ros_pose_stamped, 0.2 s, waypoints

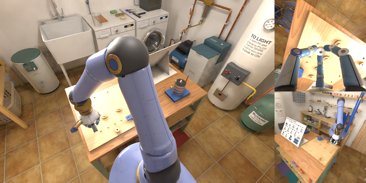R 415 156 91, 1 0 -100, 100 3 1, 21, tips 0 -18 146, 17 10 146, -16 9 146. Base. Head -29 49. Camera 9 114 754, 58 -32 -75, -48 -88 0
pose: {position: {x: 0.4153, y: 0.1565, z: 0.0912}, orientation: {x: 0.695, y: 0.719, z: 0.004, w: 0.000}}
gripper: {position: 0.0210}
thumb: {thumb_x: 0.0000, thumb_y: -0.0177, thumb_z: 0.1462}
index: {index_x: 0.0168, index_y: 0.0098, index_z: 0.1463}
middle: {middle_x: -0.0162, middle_y: 0.0087, middle_z: 0.1464}
base: {forward: 0.0000, left: 0.0000, turn_left: 0.000}
head: {pan: -0.499, tilt: 0.849}

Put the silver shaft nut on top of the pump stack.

pose: {position: {x: 0.4209, y: 0.0623, z: 0.1212}, orientation: {x: 0.695, y: 0.719, z: 0.000, w: -0.001}}
gripper: {position: 0.0066}
thumb: {thumb_x: 0.0000, thumb_y: -0.0114, thumb_z: 0.1433}
index: {index_x: 0.0077, index_y: 0.0044, index_z: 0.1422}
middle: {middle_x: -0.0066, middle_y: 0.0035, middle_z: 0.1418}
base: {forward: -0.0002, left: 0.0000, turn_left: 0.000}
head: {pan: -0.496, tilt: 0.849}
